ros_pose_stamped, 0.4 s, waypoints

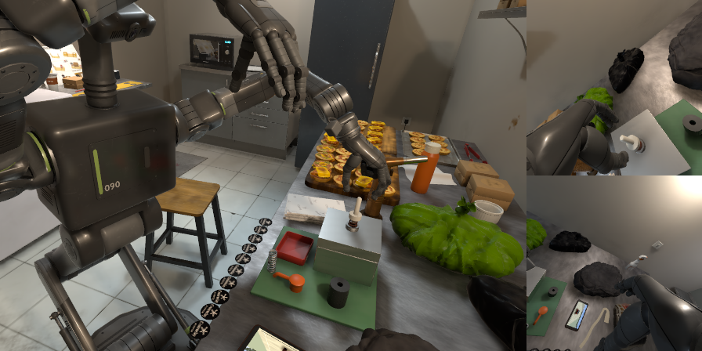R 435 45 501, 0 0 -100, 100 0 0, 96, tips 15 -12 123, 21 106 124, 4 106 125, -13 107 122, -28 104 102. L 512 360 236, 0 0 -100, -94 -34 0, 51, tips 15 -14 124, 24 -80 126, 7 -80 125, -10 -41 66, -22 -39 59. Base. Camera 716 -326 606, -53 71 -46, 78 62 7
right_pose: {position: {x: 0.4347, y: 0.0452, z: 0.5014}, orientation: {x: -0.707, y: -0.707, z: 0.001, w: 0.001}}
right_gripper: {position: 0.0960}
right_thumb: {thumb_x: 0.0149, thumb_y: -0.0121, thumb_z: 0.1231}
right_index: {index_x: 0.0211, index_y: 0.1056, index_z: 0.1242}
right_middle: {middle_x: 0.0039, middle_y: 0.1063, middle_z: 0.1253}
right_ring: {ring_x: -0.0126, ring_y: 0.1067, ring_z: 0.1216}
right_little: {little_x: -0.0281, little_y: 0.1044, little_z: 0.1022}
left_pose: {position: {x: 0.5125, y: 0.3600, z: 0.2363}, orientation: {x: -0.817, y: 0.576, z: -0.003, w: 0.000}}
left_gripper: {position: 0.0509}
left_thumb: {thumb_x: 0.0151, thumb_y: -0.0139, thumb_z: 0.1244}
left_index: {index_x: 0.0239, index_y: -0.0795, index_z: 0.1257}
left_middle: {middle_x: 0.0067, middle_y: -0.0801, middle_z: 0.1255}
left_ring: {ring_x: -0.0102, ring_y: -0.0405, ring_z: 0.0660}
left_little: {little_x: -0.0216, little_y: -0.0388, little_z: 0.0595}
base: {forward: 0.0000, left: 0.0000, turn_left: 0.000}

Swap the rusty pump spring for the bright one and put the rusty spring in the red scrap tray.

right_pose: {position: {x: 0.4350, y: 0.0454, z: 0.5013}, orientation: {x: -0.707, y: -0.707, z: 0.000, w: 0.000}}
left_pose: {position: {x: 0.5136, y: 0.3603, z: 0.1856}, orientation: {x: -0.818, y: 0.576, z: -0.002, w: 0.000}}
left_gripper: {position: 0.0351}
left_thumb: {thumb_x: 0.0152, thumb_y: -0.0215, thumb_z: 0.1245}
left_index: {index_x: 0.0239, index_y: -0.0695, index_z: 0.1257}
left_middle: {middle_x: 0.0067, middle_y: -0.0710, middle_z: 0.1255}
left_ring: {ring_x: -0.0103, ring_y: -0.0407, ring_z: 0.0654}
left_little: {little_x: -0.0207, little_y: -0.0389, little_z: 0.0591}
